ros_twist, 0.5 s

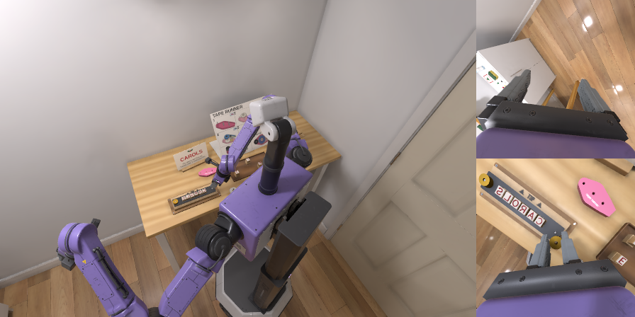R 373 -33 87, 33 16 -93, 43 -90 0, 25. L 359 590 284, 26 31 -91, -88 -32 -36, 94. Base. Camera -181 445 1142, 42 -50 -76, -73 -68 4

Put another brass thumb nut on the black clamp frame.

right_twist: {linear: {x: 0.000, y: 0.000, z: -0.002}, angular: {x: 0.00, y: 0.00, z: 0.00}}
right_gripper: {position: 0.000}
left_twist: {linear: {x: 0.000, y: 0.000, z: 0.000}, angular: {x: 0.00, y: 0.00, z: 0.00}}
left_gripper: {position: 0.094}
cmd_vel: {linear: {x: 0.000, y: 0.000}, angular: {z: 0.000}}
